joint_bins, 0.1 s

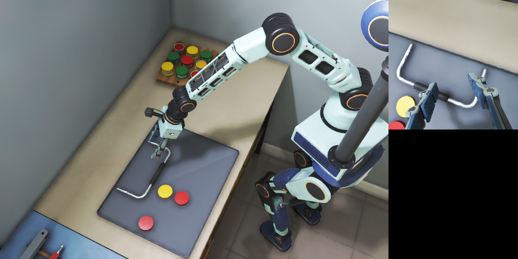R joints -48 47 12 88 -17 22 8, 397 564 881, 21 36 -91, 87 -49 1, 62. Torso joints 359. Base. Camera -281 912 2072, 45 -35 -82, -62 -79 0

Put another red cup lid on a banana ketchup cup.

126 131 134 123 126 130 120 115 128 128 128 128
